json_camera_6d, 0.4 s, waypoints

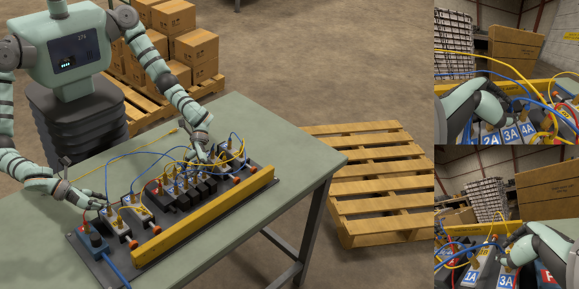R -338 173 1243, 70 16 70, 52 55 -65, 7, tips 13 26 104, 13 54 105, 6 37 53. L -100 97 1348, -60 80 -4, -69 -50 53, 13, tips 11 -19 104, 13 -52 105, 6 -37 53. Base. Camera 1036, 2 -78 -63
{"right": {"position": [-0.338, 0.173, 1.243], "rotation": [0.493, -0.818, -0.298, 0.524, 0.552, -0.649], "gripper": 0.007, "thumb": [0.013, 0.026, 0.104], "index": [0.013, 0.054, 0.105], "middle": [0.006, 0.037, 0.053]}, "left": {"position": [-0.100, 0.097, 1.348], "rotation": [-0.400, -0.345, -0.849, -0.691, -0.496, 0.527], "gripper": 0.013, "thumb": [0.011, -0.019, 0.104], "index": [0.013, -0.052, 0.105], "middle": [0.006, -0.037, 0.053]}, "base": [0.000, 0.000, 0.000]}

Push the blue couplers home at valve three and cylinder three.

{"right": {"position": [-0.338, 0.171, 1.241], "rotation": [0.457, -0.828, -0.324, 0.525, 0.545, -0.654], "gripper": 0.008, "thumb": [0.013, 0.024, 0.104], "index": [0.013, 0.054, 0.105], "middle": [0.006, 0.036, 0.059]}, "left": {"position": [-0.099, 0.095, 1.346], "rotation": [-0.365, -0.429, -0.826, -0.698, -0.461, 0.548], "gripper": 0.010, "thumb": [0.013, -0.023, 0.104], "index": [0.013, -0.054, 0.105], "middle": [0.005, -0.037, 0.062]}, "base": [0.000, 0.000, 0.000]}
